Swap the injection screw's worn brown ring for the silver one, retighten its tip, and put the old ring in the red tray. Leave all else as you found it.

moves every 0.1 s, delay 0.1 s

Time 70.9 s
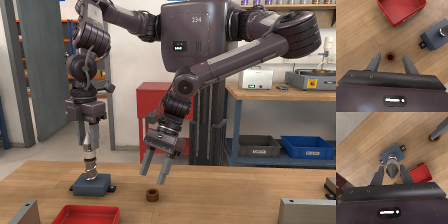C516 R444570404500600500590500456042e436469473 L488590393466587463426500568058e578495400

R501499502500446500500e503502497
R501499502500445500500e502505497
R500499501500445500500e502505497
R500499501500446500500e503502497
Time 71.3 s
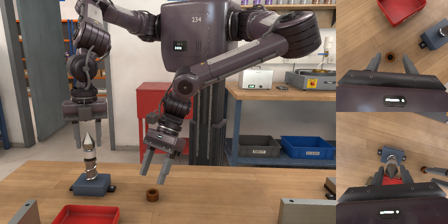C516 R444570404500600500588500547042e436469473 L488590393466587463426500568058e578495400

R500500502500446500500e504500497
R500499502500445500500e503502497
R500499502501445500500
R500499502501446500500
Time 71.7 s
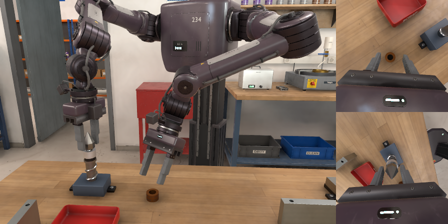C516 R444570404500600500525500597042e437468472 L488590393466587463426500568058e578495400

R501499501500447500500
R501499501500451499500
R500499501500455500500
R500499501500466500500e517486495
